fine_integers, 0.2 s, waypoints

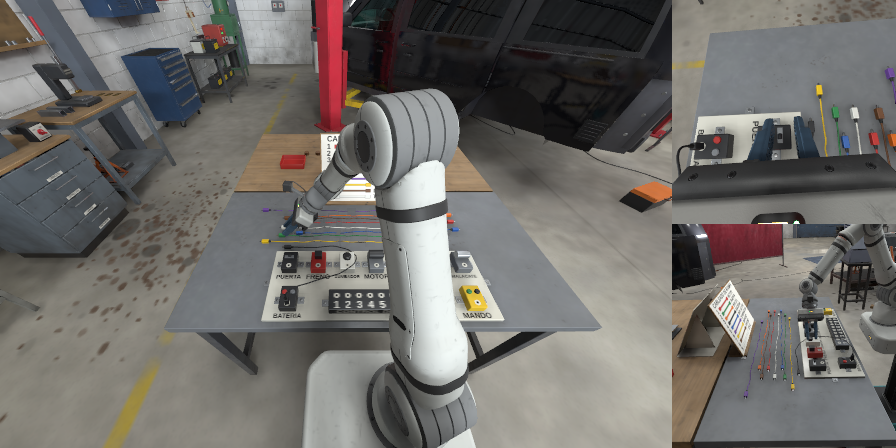R 509 311 1018, -3 64 -77, 100 4 -1, 24. Base. Head 0 46. Camera 4 150 1561, 70 0 -72, 0 -100 0
50924,31124,101829,-17780,-18423,-6391,2377,0,0,0,-14,8008

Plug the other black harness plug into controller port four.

53971,31624,95821,-16874,-17102,-7781,2377,6,3,-3,-12,8000
